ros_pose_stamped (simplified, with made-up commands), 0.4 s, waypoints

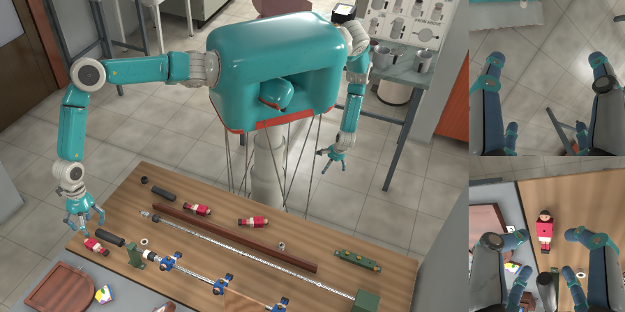R 188 -717 917, 22 -1 -97, 10 99 1, 64, tips 0 -38 123, 39 0 123, 0 39 123, -38 0 123. L -70 358 587, -33 -1 -94, -74 -61 27, 126, tips 0 73 123, 73 0 123, 0 -73 123, -73 0 123. Base. Camera 1123 -531 2032, -67 23 -70, 34 94 -1
right_pose: {position: {x: 0.1877, y: -0.7171, z: 0.9169}, orientation: {x: 0.052, y: 0.992, z: 0.001, w: 0.112}}
right_gripper: {position: 0.0636}
right_thumb: {thumb_x: 0.0000, thumb_y: -0.0383, thumb_z: 0.1229}
right_index: {index_x: 0.0387, index_y: 0.0000, index_z: 0.1228}
right_middle: {middle_x: 0.0000, middle_y: 0.0387, middle_z: 0.1227}
right_ring: {ring_x: -0.0383, ring_y: 0.0000, ring_z: 0.1227}
left_pose: {position: {x: -0.0695, y: 0.3580, z: 0.5875}, orientation: {x: 0.886, y: -0.433, z: -0.151, w: 0.078}}
left_gripper: {position: 0.1261}
left_thumb: {thumb_x: 0.0000, thumb_y: 0.0727, thumb_z: 0.1231}
left_index: {index_x: 0.0728, index_y: 0.0000, index_z: 0.1231}
left_middle: {middle_x: 0.0000, middle_y: -0.0728, middle_z: 0.1231}
left_ring: {ring_x: -0.0728, ring_y: 0.0000, ring_z: 0.1231}
base: {forward: 0.0000, left: 0.0000, turn_left: 0.000}

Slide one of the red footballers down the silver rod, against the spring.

right_pose: {position: {x: 0.1900, y: -0.7248, z: 0.8870}, orientation: {x: 0.054, y: 0.993, z: -0.014, w: 0.104}}
right_gripper: {position: 0.0632}
right_thumb: {thumb_x: 0.0000, thumb_y: -0.0382, thumb_z: 0.1229}
right_middle: {middle_x: 0.0000, middle_y: 0.0384, middle_z: 0.1227}
right_ring: {ring_x: -0.0386, ring_y: 0.0000, ring_z: 0.1226}
left_pose: {position: {x: -0.0696, y: 0.3580, z: 0.5876}, orientation: {x: 0.885, y: -0.433, z: -0.151, w: 0.078}}
base: {forward: -0.0002, left: 0.0000, turn_left: 0.000}
